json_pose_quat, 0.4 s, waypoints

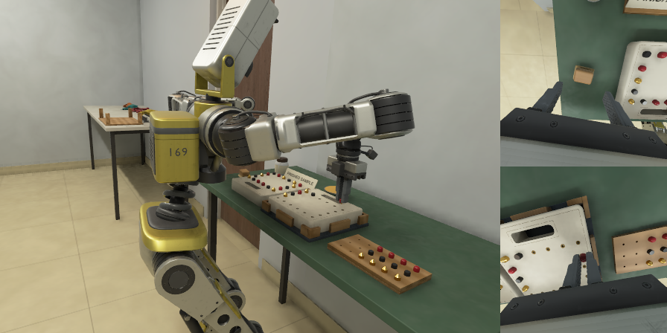R 412 -120 91, -1 0 -100, 19 -98 0, 11. L 303 436 109, 0 0 -100, 0 -100 0, 76. Base. Camera -187 -879 429, 35 90 -27, 93 -35 5
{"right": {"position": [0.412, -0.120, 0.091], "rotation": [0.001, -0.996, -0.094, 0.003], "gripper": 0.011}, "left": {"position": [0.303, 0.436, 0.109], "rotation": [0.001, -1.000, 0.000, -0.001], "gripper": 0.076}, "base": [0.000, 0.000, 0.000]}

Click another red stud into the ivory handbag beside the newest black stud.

{"right": {"position": [0.411, -0.038, 0.091], "rotation": [0.003, -0.995, -0.095, 0.002], "gripper": 0.000}, "left": {"rotation": [0.000, -1.000, 0.001, -0.001]}}
